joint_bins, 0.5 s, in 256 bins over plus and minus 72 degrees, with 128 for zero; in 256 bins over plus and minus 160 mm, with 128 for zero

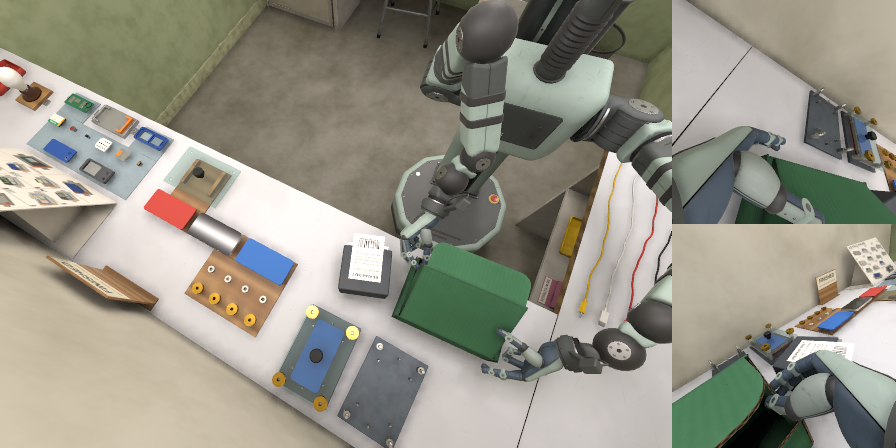R joints 154 -6 29 130 45 31 117, 543 -115 108, 77 48 -42, 47 -87 -14, 5, tips 13 29 105, 20 46 105, 6 46 105, -8 37 47. L joints 109 35 66 71 24 -30 29, 660 87 95, -2 -97 -25, -75 -15 64, 81, tips 12 11 103, 20 -88 105, 5 -90 105, -9 -34 55. Torso joints 561. Base. Camera 740 -191 809, -29 -18 -94, -39 92 -6

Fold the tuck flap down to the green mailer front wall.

137 135 126 141 126 133 118 79 128 120 128 128 137 128 128 136 128 128 126 133 128 129 128 130 128 129 128 255 128 128 128 128 128 128 128 128 128 128 128 128 128 128 128 128
